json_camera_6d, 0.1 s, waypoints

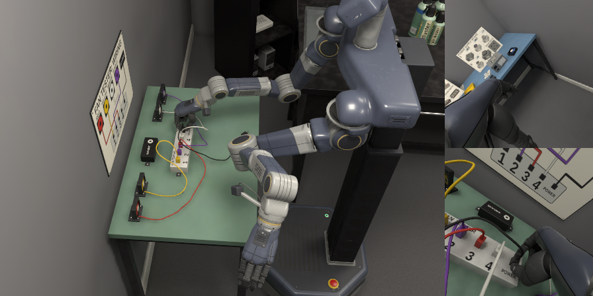R -153 -79 1814, -12 71 69, -99 -15 -2, 2, tips 15 35 123, 16 59 126, 7 45 63, -10 43 56, -22 42 51. L 77 302 1206, 0 66 75, 43 -68 60, 96, tips 15 12 123, 21 -106 124, 4 -106 125, -13 -107 122, -28 -104 102. Base. Camera 1358, 0 -66 -75
{"right": {"position": [-0.153, -0.079, 1.814], "rotation": [-0.090, 0.689, -0.719, -0.989, -0.146, -0.016], "gripper": 0.002, "thumb": [0.015, 0.035, 0.123], "index": [0.016, 0.059, 0.126], "middle": [0.007, 0.045, 0.063], "ring": [-0.010, 0.043, 0.056], "little": [-0.022, 0.042, 0.051]}, "left": {"position": [0.077, 0.302, 1.206], "rotation": [-0.903, -0.324, 0.282, 0.429, -0.679, 0.596], "gripper": 0.096, "thumb": [0.015, 0.012, 0.123], "index": [0.021, -0.106, 0.124], "middle": [0.004, -0.106, 0.125], "ring": [-0.013, -0.107, 0.122], "little": [-0.028, -0.104, 0.102]}, "base": [0.000, 0.000, 0.000]}

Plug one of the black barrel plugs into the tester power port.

{"right": {"position": [-0.152, -0.072, 1.821], "rotation": [-0.093, 0.692, -0.716, -0.991, -0.131, 0.003], "gripper": 0.000, "thumb": [0.018, 0.064, 0.110], "index": [0.022, 0.027, 0.109], "middle": [0.007, 0.045, 0.063], "ring": [-0.010, 0.043, 0.057], "little": [-0.021, 0.041, 0.052]}, "left": {"position": [0.075, 0.302, 1.206], "rotation": [-0.902, -0.323, 0.286, 0.431, -0.677, 0.597], "gripper": 0.096, "thumb": [0.015, 0.012, 0.123], "index": [0.021, -0.106, 0.124], "middle": [0.004, -0.106, 0.125], "ring": [-0.013, -0.107, 0.122], "little": [-0.028, -0.104, 0.102]}, "base": [0.001, 0.000, -0.001]}
